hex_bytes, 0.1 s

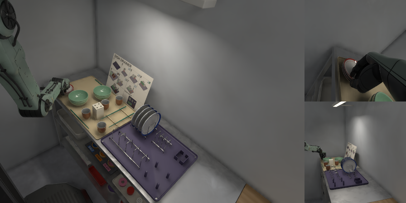R -512 886 1065, -5 97 22, -21 -23 95, 6, tips 20 42 148, 31 67 149, 9 69 149, -13 51 67. Base. Camera 1729, 10 63 77, 99 -16 0

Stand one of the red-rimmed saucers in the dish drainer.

8018077F5800800800FFF800800800800800800800800800800800800800800800
